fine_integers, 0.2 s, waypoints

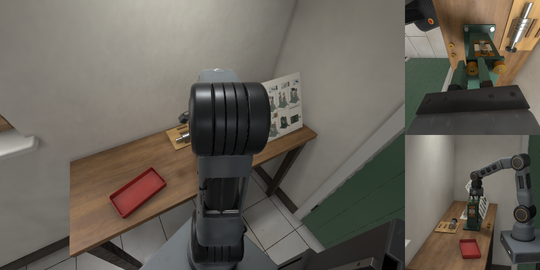R 326 -258 967, 0 0 -100, 99 -12 0, 23. Base. Head -45 46. Camera -4 109 1443, 49 -49 -72, -71 -70 0
32592,-25775,96715,23521,20806,-28,2313,0,0,0,-7897,8006

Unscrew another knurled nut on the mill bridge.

32730,-25632,96709,22122,22283,-27,3813,8,0,7,-7892,8005
